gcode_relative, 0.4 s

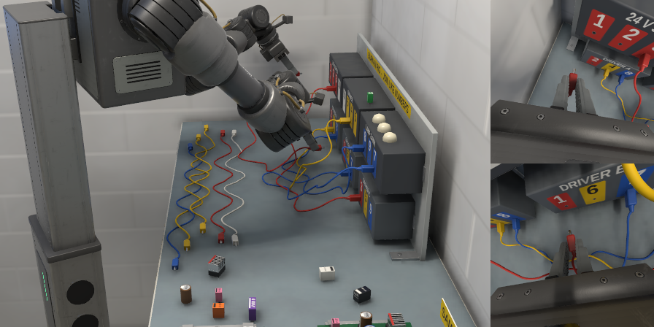R 586 62 89, 55 1 -84, -32 -92 -22, 13. L 702 371 202, 58 -13 -81, -26 -96 -3, 13. Base. Camera -354 -1418 813, 41 82 -41, 89 -45 -2

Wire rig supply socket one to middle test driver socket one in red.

T1 G91 G1 X16.1 Y14.0 Z-26.5 A-0.2 B-1.2 C-5.3 S0.0
T2 G91 G1 X23.2 Y-24.2 Z-10.3 A0.7 B0.7 C-8.6 S0.0
